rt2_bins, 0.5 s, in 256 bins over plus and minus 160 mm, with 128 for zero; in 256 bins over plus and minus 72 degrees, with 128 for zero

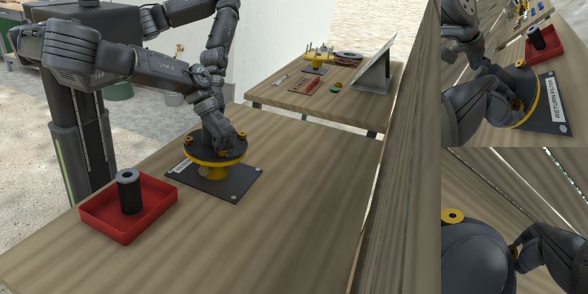R 565 -54 135, -1 0 -100, 99 -15 -1, 12, tips 11 23 104, 13 56 105, 5 37 54, -9 34 48, -18 34 44. L 448 62 135, -1 1 -100, -53 84 2, 10, tips 12 -24 104, 12 -57 105, 6 -36 54, -8 -34 48, -18 -33 44. Base. Camera 907 -681 572, -42 75 -51, 86 51 4

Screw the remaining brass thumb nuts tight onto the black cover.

0 128 128 128 128 128 104 255 129 128 128 128 128 128 128 129 127 128 129 127 128 129 127 129 128 128 128 127 103 255 128 128 128 128 127 128 128 127 126 128 127 126 128 127 128 128 128 128
